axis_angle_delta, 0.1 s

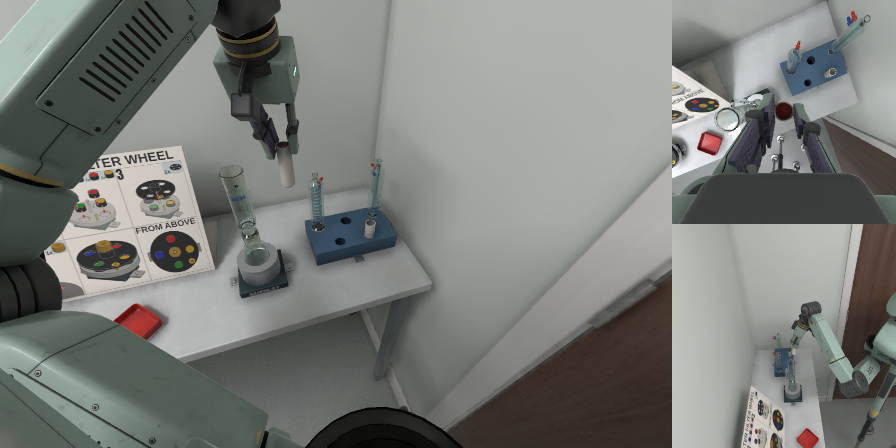R 563 283 347, 33 11 -94, 33 -94 1, 24. Camera 231 35 545, 66 30 -68, 42 -91 0

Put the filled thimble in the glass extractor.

position: -2.4 3.4 3.1; rotation: 0.09 0.22 -0.97 2.0; gripper: 2.1
